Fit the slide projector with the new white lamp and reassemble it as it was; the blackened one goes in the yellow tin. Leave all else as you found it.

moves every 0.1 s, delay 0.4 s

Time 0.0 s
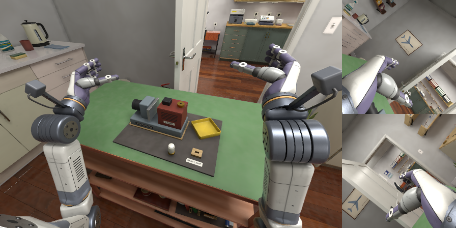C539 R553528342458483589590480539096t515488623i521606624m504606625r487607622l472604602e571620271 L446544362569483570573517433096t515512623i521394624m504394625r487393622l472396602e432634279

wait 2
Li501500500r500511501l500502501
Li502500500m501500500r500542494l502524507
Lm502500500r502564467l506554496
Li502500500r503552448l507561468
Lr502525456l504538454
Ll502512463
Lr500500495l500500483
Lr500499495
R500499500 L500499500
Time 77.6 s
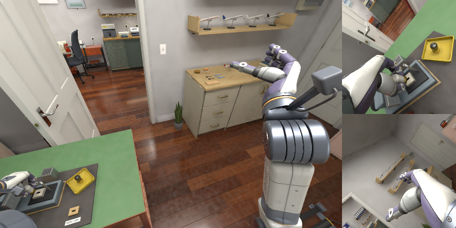C539 R553528342458483589590480538096t515488623i521606624m504606625r487607622l472604602e571620271 L346660317489599497519500402018t515471624i524439625m506436625r490457556l478458551e393614222

hold
hold
hold
L500503500
L500506501
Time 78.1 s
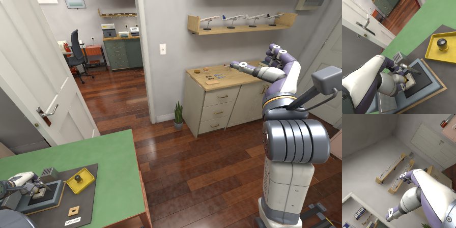C539 R553528342458483589590480539096t515488623i521606624m504606625r487607622l472604602e571620270 L344668320488599496525500403018t515470624i524439625m506436625r490457556l478458551e395617227

L500507501500499499500
L500506500
L500504500500500500500
hold
L500502500
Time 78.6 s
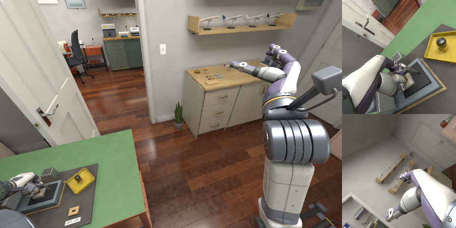C539 R553528342458483589590480539096t515488623i521606624m504606625r487607622l472604602e571620271 L344669320488599497525500403018t515470624i524439625m506436625r490457556l478458551e395618227

hold
hold
L500505499t502478493i498510497m500511496r500500501l501501501
L500509499t503468487i497515494m499516493
L500512500t504467486i497516494
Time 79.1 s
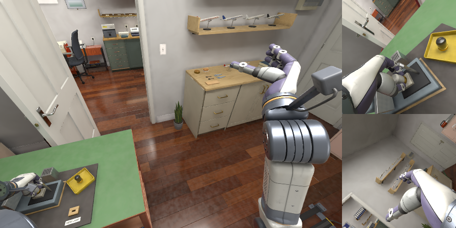C539 R553528342458483589590480539096t515488623i521606624m504606625r487607622l472604602e571620271 L344670320488599497526500403018t515471624i524439625m506437625r490457556l478458551e395618228

L499512500m499517493
L499513499r500500499l500499499
L499515499t504467486
L499518499
L499521499
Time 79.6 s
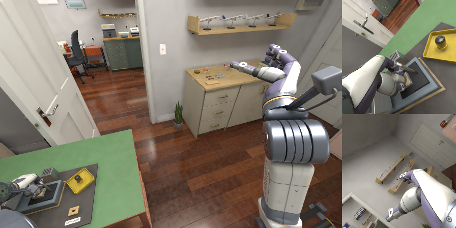C539 R553528342458483589590480538096t515488623i521606624m504606625r487607622l472604602e570620271 L343672321488599497526500403016t514469624i523440625m505437625r490457557l479459552e395619229

hold
hold
hold
L499514499499500499500
L499508499500500500500
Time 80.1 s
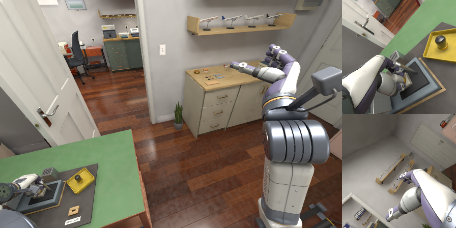C539 R553528342458482589590480538096t515488623i521606624m504606625r487607622l472604602e569621272 L342673322487599498526502403015t514470624i523442624m505438625r490457556l478458551e394619230

L499503499
L500499500
L500498500
hold
L500498500t503474490i498511496m500513494r500499500
Lt503475491
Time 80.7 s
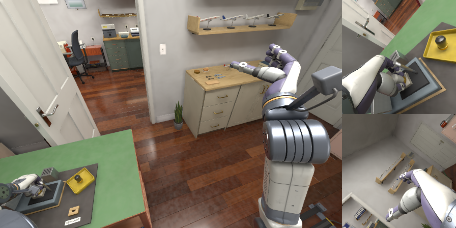C539 R553528342458483589590480538096t515488623i521606624m504606625r487607622l472604602e571620271 L344672321487599499526502403015t514470624i523441624m505438625r490457556l478458551e396619228

Lt503472489i498512495m500514493
Lt504469487i497514494m500516492
Lt504467486i497515494
Lt502483495i499507498m500509497
L500498500t500501500i501500500m500500501
L500497500t500502500i500498500m500498500
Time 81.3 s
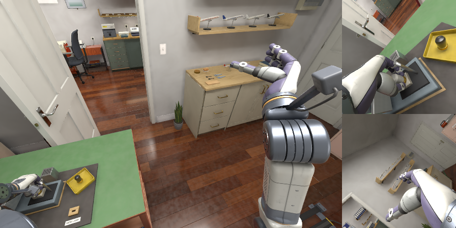C539 R553528342458483589590480539096t515488623i521606624m504606625r487607622l472604602e571620271 L344672320487599498526502403015t515469624i524441625m505437625r490457556l478458551e396619227

Lt500504500i500496500m500496500
L500495500t500509500i500489500m500490499r500501502l500501501
L500490500t500521499i500476500m501480499r500500504l501503503
L500481500t500517499i500480500m501484499r500501504l500501504
L500470501t500510500i499488500r500503504l500501503
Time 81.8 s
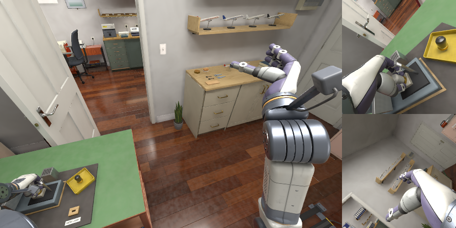C539 R553528342458483589590480539096t515488623i521606624m504606625r487607622l472604602e571620271 L344672320487599498526502403020t515473625i524439625m505436626r490457556l478458551e396619227

L499469507499500503500r500503504l500501506
L497476518498499507500t500499500r500501504
L495491531496499512500t500499500r500500504
L493503542494499516500r500500502
L492513544493498518500r500500502
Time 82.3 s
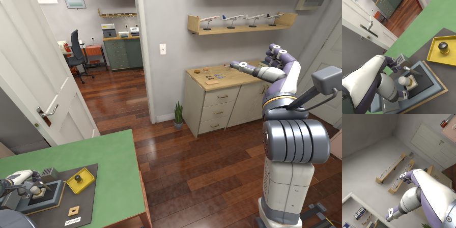C539 R553528342458483589590480539096t515488623i521606624m504606625r487607622l472604602e571620271 L344662321486599498526502403060t515491624i524416625m506417625r490459561l478460555e395617226

L493518542494498519500e506512544
L495521532496499515500
L498524520498500508500
L499521509
L499513502
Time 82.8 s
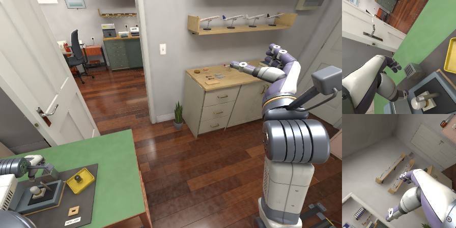C539 R553528342458483589590480538096t515488623i521606624m504606625r487607622l472604602e571620270 L340661338463592489528500404059t515490624i523416625m506416625r490460566l478461559e391617240

hold
hold
hold
L501508500500501501500
L501516500
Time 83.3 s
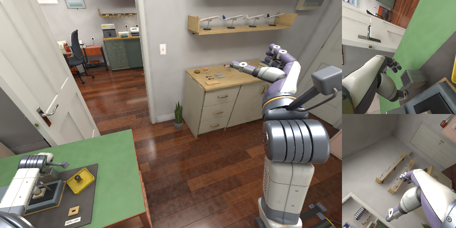C539 R553528342458483589590480538096t515488623i521606624m504606625r487607622l472604602e571620271 L338670345454588486528500404059t515490624i523416625m506416625r490460566l478461559e394621252

L500518500
L500514500
L500508500
L500503500
L500500500
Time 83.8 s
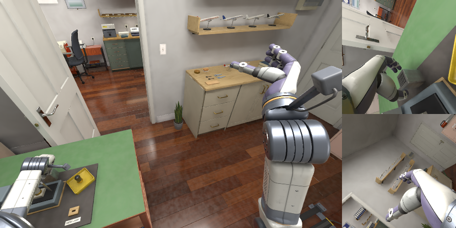C539 R553528342458483589590480539096t515488623i521606624m504606625r487607622l472604602e571620271 L338674345453587487528500404059t515490624i523416625m506416625r490460566l478461559e395622252

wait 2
Lt500495500i500505500m500505500
hold
Lt500495500i500505500
Lt500496500i500505500m500505500
Lt500496500i500505500
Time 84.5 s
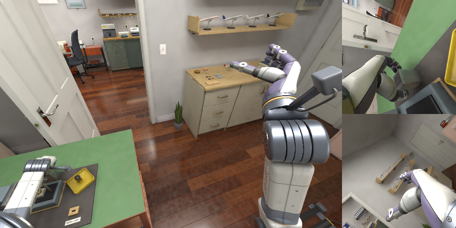C539 R553528342458483589590480538096t515488623i521606624m504606625r487607622l472604602e571620271 L338676345453587487527500404059t515490624i523416625m506416625r490460566l478461559e396623252

Lt500496500i500505500m500505500
Lt500496500i500505500m500504500
Lt500499500i500501500m501500500
Lt501493499i500503499m500502499r500500499
Lt501486498i500505499m500505499r500500497l501500497
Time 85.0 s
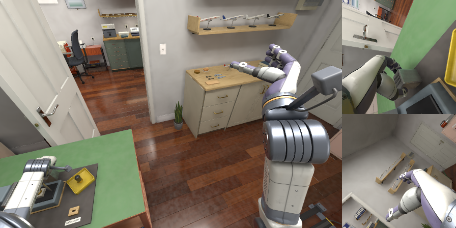C539 R553528342458483589590480539096t515488623i521606624m504606625r487607622l472604602e571620271 L338676345453587487527500404045t515484624i523424625m506424625r490460566l478461559e396623252

Lt501482497i499508499m500508498
Li499508499r500500497
L500497500t501482497i499510499m500509498r500500497l501499497
L500490500i499510498
L500480500r500500497
L500471500r500500497l500500498
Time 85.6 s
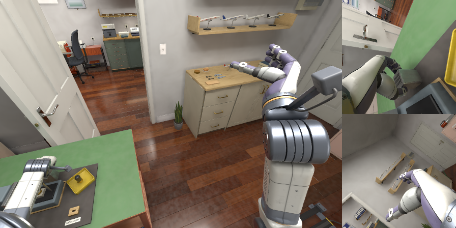C539 R553528342458483589590480539096t515488623i521606624m504606625r487607622l472604602e571620271 L338676345453587487527500404041t515481624i524426625m506425625r490460564l479461557e396623252

L501463497
L502455492t502482496r499499497l500500498
L505456480
L508464467
L510473458r500499499l500499499
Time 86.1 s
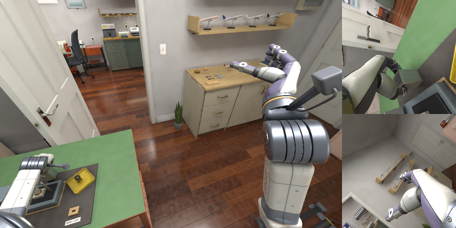C539 R553528342458483589590480539096t515488623i521606624m504606625r487607622l472604602e571620270 L338669345453587487527500404040t515482625i524427625m507426625r491460560l479460554e394621251

L511478454
L510487460
L507499471r500498499l500499499
L504506484
L501506494
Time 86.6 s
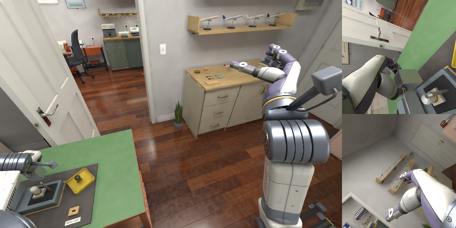C539 R553528342458483589590480539096t515488623i521606624m504606625r487607622l472604602e571620270 L341650333453587487527501404040t516482624i524426625m507426625r490459557l479460552e391618238

hold
hold
hold
L500504500500499500500
L500509501
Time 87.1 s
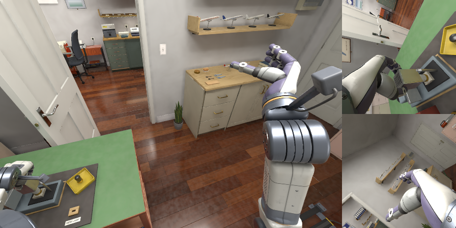C539 R553528342458483589590480539096t515488623i521606624m504606625r487607622l472604602e571620271 L344648320453587487527501404040t516482624i524426625m507426625r490457556l478458550e395617225

L500513501499499501500
L500515501
L500520500
L500523499
L500519500
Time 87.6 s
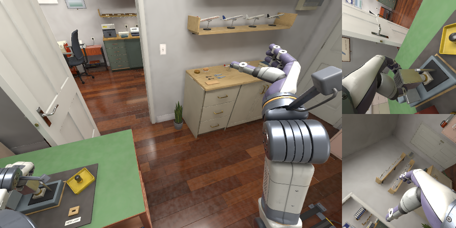C539 R553528342458483589590480538096t515488623i521606624m504606625r487607622l472604602e571620271 L344650320453587486528500404040t516482624i524426625m507426625r490457556l478458550e396618226

L500514500
L500510500
L500509500
L500508500
L500508500
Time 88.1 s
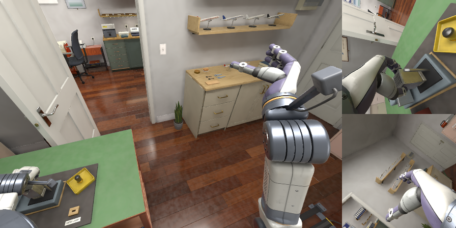C539 R553528342458483589590480539096t515488623i521606624m504606625r487607622l472604602e571620271 L344660320452587485529500404040t516482624i524426625m507426625r490457556l478458550e399621227

hold
hold
L501501500
hold
L500501500
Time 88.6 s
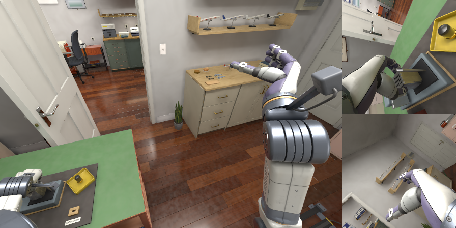C539 R553528342458483589590480539096t515488623i521606624m504606625r487607622l472604602e571620271 L344665320452587485529500404040t516482624i524426625m507426625r490457556l478458550e401622227

Lt500491499i500504500m500504499
Lt501500500i500500501m500501500
L500500500t500502500i500498500m500498500
Lt500504500i500496500m500496500
L499496500t500505500i500493499m500493500r500501502l500501501
L499490500r500503503l501502505
L499480499t500502500i500497500m500497500r500501505l500501504
L499471497r500501503l501502504
L492471488r499499505l500501504
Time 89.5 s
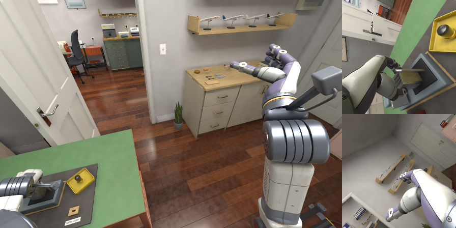C539 R553528342458483589590480539096t515488623i521606624m504606625r487607622l472604602e571620270 L344665320452587485529500404047t515485625i524423626m507423625r490457556l478458550e401622227

L481483472501500499500t500499500r500501505l501501504
L471495459r500501505
L468501454501500498500
L468503454l500500501
L469504454500499498500
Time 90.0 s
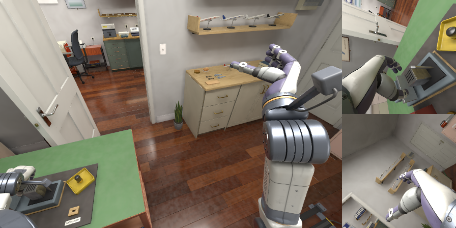C539 R553528342458483589590480539096t515488623i521606624m504606625r487607622l472604602e571620270 L342654317452587486529500404054t515488625i524419626m507419625r490459562l478461557e397619225

L469504455
L470503457500500499500e504489483
L474508462500500499500e506496489
L483514474
L490514486
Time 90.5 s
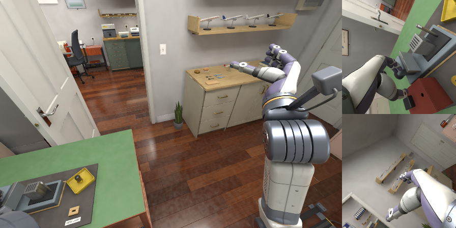C539 R553528342458483589590480539096t515488623i521606624m504606625r487607622l472604602e571620271 L326654294455588486529500404053t515487625i524419626m507419625r490460566l479461559e397609209

hold
hold
hold
hold
L500507499501500500500
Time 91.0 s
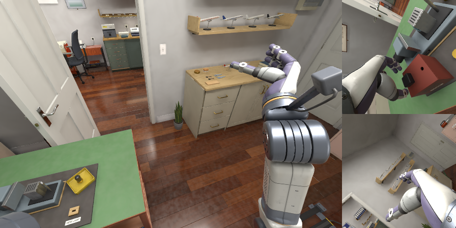C539 R553528342458483589590480539096t515488623i521606624m504606625r487607622l472604602e571620271 L317659280456589487529500404053t515487625i524419626m507419625r490460566l479461559e398606204

L500514499t500495500i500503500m500503500r500500499
L500516499t500497500r499500500
L500513500t500494499i500503499m500503499r500500499
L500508500t500499500i500501500m500501500r500500501
Lt500501500
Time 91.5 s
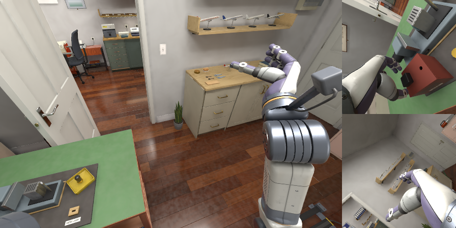C539 R553528342458483589590480538096t515488623i521606624m504606625r487607622l472604602e571620271 L317661280456589487529500404053t515487625i524419626m507419625r490460566l479461559e398606204

hold
hold
hold
Lt500495500i500505500m500505500
hold
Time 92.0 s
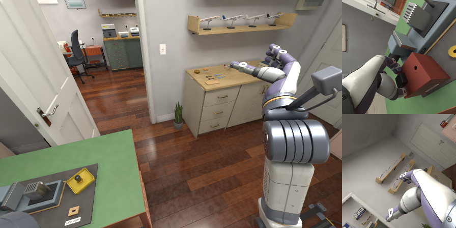C539 R553528342458483589590480539096t515488623i521606624m504606625r487607622l472604602e571620271 L317665280456589487529501404046t515484624i523422625m507422625r490460566l479461559e399608205

Li500505500m500505500
Lt500496500i501505500m500505500
Lt500496500i501506500m500505500
Lt500496500m500505500
Lt500496500i500506500m500505500
L500502499499500499500t500501500i500506500m499500500
Li500507500
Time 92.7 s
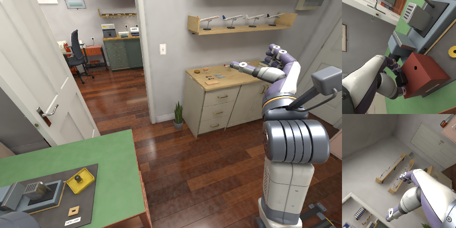C539 R553528342458483589590480539096t515488623i521606624m504606625r487607622l472604602e571620270 L317665280456589488529501404037t515479624i523426626m507428625r490460567l479461559e399608205

Lt500498499i500502499m500502499
Lt501483496i499507497m500508497r500500498l500500499
Lt502471491i498514495m500514495r500500497l501500497
L500501499t503464487i498519494m499518493
L500501499t503466487r500500497l501499497
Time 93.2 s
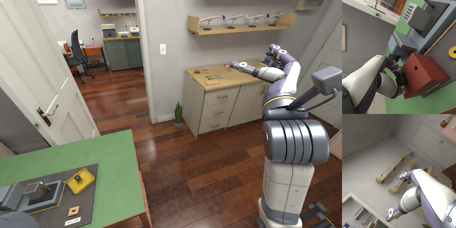C539 R553528342458483589590480539096t515488623i521606624m504606625r487607622l472604602e571620270 L317665280456589488529501404031t515478625i524432626m506431626r490460567l479461559e399608205

L500497499r500500497l501499497
L500490499r500500497
L499478500t503469489i498517495m500516494r500500497l500500498
L500467501t503468488i498518494m500516493r500500497l500500498e500497497
L501456502t504466487m499517493l500500498e502502499
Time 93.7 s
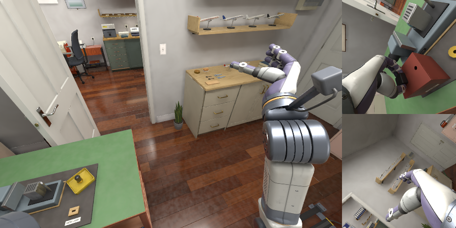C539 R553528342458483589590480539096t515488623i521606624m504606625r487607622l472604602e571620271 L317665280457589487529501404027t515475624i523433625m506433625r490460563l479461557e399608205

L503449504r500499498l500499498e502505503
L507447512i497518494r500499498e496501506
L514454523
L521464533501500499500
L525475541m500517493r499499499l500499499
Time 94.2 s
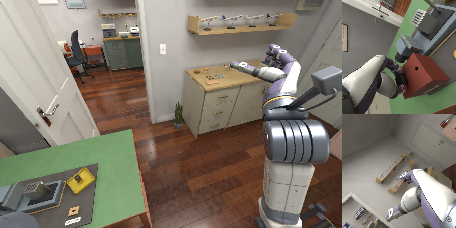C539 R553528342458483589590480538096t515488623i521606624m504606625r487607622l472604602e571620271 L317653280457589487529500404027t515475624i524433625m507433625r490460559l479460553e399606204

L528481545501500498500
L529484547
L529485546r500498499
L529485545500501499500
L525491538501501498500
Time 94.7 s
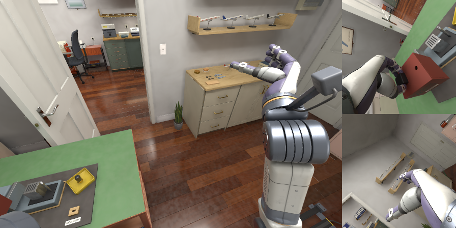C539 R553528342458483589590480538096t515488623i521606624m504606625r487607622l472604602e571621271 L325632293457590488529501404027t516475624i524433625m505433625r490459557l478459551e395607209

L518501527
L510507515
L504504506
hold
hold
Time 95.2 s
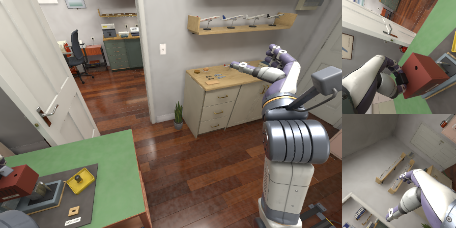C539 R553528342458483589590480538096t515488623i521606624m504606625r487607622l472604602e571620270 L339626315459591489528501404027t516475624i524433625m506433625r490457556l478458551e387608223

hold
L500504501
L500509501499501499500
L500513501498501499500
L500515501
